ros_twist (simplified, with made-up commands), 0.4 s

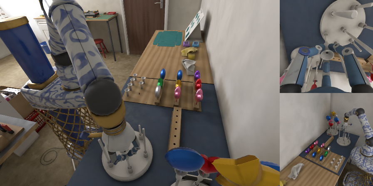R 471 -337 164, 3 4 -100, 25 97 5, 10, tips 0 -12 147, 12 7 148, -12 6 147. Base. Camera 601 -533 600, -23 73 -64, 97 25 -7

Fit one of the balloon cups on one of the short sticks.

twist: {linear: {x: 0.001, y: 0.000, z: -0.051}, angular: {x: 0.04, y: -0.02, z: 0.00}}
gripper: {position: 0.000}
thumb: {thumb_x: 0.000, thumb_y: 0.000, thumb_z: 0.000}
index: {index_x: 0.000, index_y: 0.000, index_z: 0.000}
middle: {middle_x: 0.000, middle_y: 0.000, middle_z: 0.000}
cmd_vel: {linear: {x: 0.000, y: 0.000}, angular: {z: 0.000}}
